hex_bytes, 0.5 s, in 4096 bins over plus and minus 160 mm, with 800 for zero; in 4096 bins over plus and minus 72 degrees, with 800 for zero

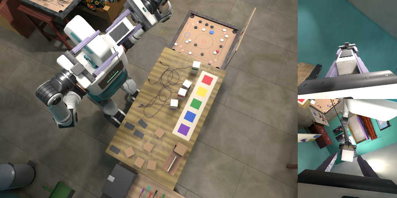R -196 609 418, 64 9 76, -59 -57 57, 83. L -167 613 454, -64 -9 -77, -60 -57 57, 49. Base. Camera 1416, -7 95 32, 100 7 0

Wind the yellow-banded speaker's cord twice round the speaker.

8008098CF80080080059E800800800800800800B2C800800800
